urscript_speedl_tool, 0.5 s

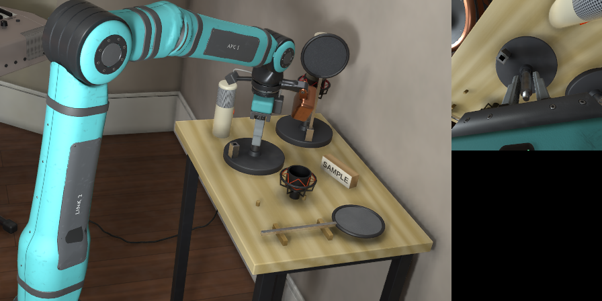R 187 882 1558, 0 100 0, 14 0 99, 27. Camera 944, 6 51 86, 99 -12 0

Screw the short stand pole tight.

speedl(in_tool([0.000, 0.001, 0.001, 0.01, 0.00, 1.39]), a=5)
rq_move(255)
